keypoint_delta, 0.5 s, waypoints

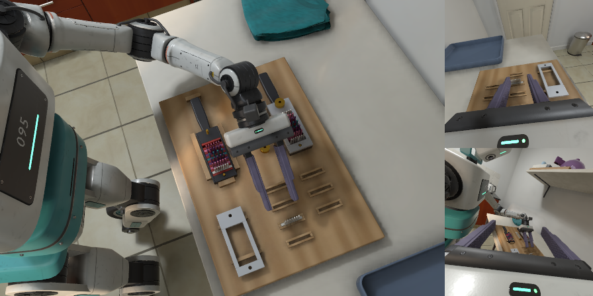R -195 518 -24, 19 7 98, 95 -27 -17, 128. L 47 753 230, 28 55 -79, -94 0 -34, 46. Camera 849, -9 90 42, 100 10 0

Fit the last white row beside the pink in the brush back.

R500500500500500500500500500 L522514477501499500501499501
